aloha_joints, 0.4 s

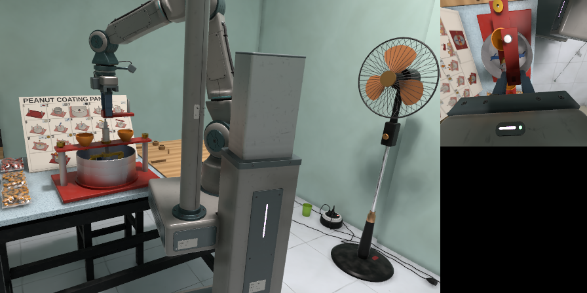R joints -32 10 22 107 -4 65 130, 328 332 267, -1 0 -100, -97 -25 1, 28. Torso joints 400. Base. Camera -785 361 489, 89 -36 -29, -35 -93 7
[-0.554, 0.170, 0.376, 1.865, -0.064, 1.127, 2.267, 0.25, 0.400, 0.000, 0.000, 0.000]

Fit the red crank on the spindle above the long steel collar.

[-0.546, 0.224, 0.362, 1.817, -0.084, 1.124, 2.250, 0.00, 0.400, 0.000, 0.000, 0.000]
